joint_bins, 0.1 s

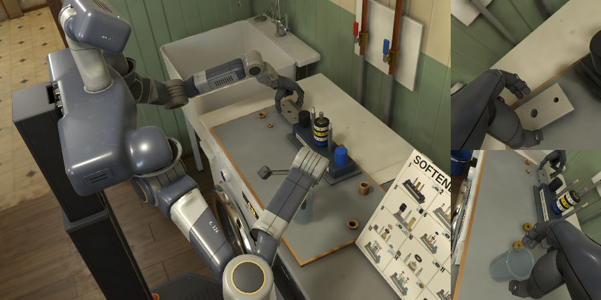R joints 71 74 -87 106 95 -66 -34, 429 -199 960, 0 0 -100, 43 90 0, 63, tips 15 8 124, 24 86 125, 7 86 125, -10 40 66, -21 39 59. L joints 41 55 -62 77 34 -70 22, 629 247 905, 0 0 -100, -100 -1 0, 62, tips 15 -8 124, 24 -85 126, 7 -85 126, -10 -40 66, -21 -39 60. Torso joints 588. Base. Camera 44 -940 1839, 20 74 -64, 92 -37 -15

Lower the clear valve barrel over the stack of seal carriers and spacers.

128 126 126 127 126 129 127 141 128 128 128 128 128 128 128 128 128 128 128 128 128 128 128 128 128 128 128 128 128 128 164 128 128 128 128 128 128 128 128 128 128 128 128 128 128 128 128 128 128 128
